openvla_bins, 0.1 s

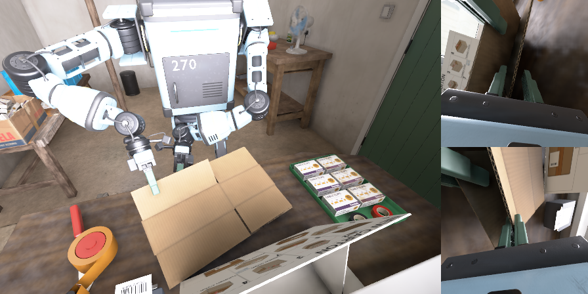R -196 130 617, 32 94 8, 40 -6 -91, 3. L -142 125 692, 2 81 -58, -21 57 79, 30. Base. Camera 586, -2 -80 -59

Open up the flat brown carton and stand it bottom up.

128 128 128 128 128 128 1 128 130 127 128 128 128 0 128 128 128
